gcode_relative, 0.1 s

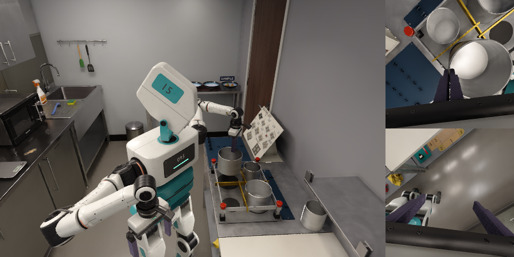R 330 -330 310, 0 0 -100, 0 -100 0, 128. L 141 486 212, 0 0 -100, 24 -97 0, 3. Base. Camera 781 -631 1046, -58 66 -47, 75 66 -1

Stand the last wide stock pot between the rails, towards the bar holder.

T2 G91 G1 X-0.2 Y-0.5 Z-5.9 A-0.5 B-0.1 C-0.1 S0.0
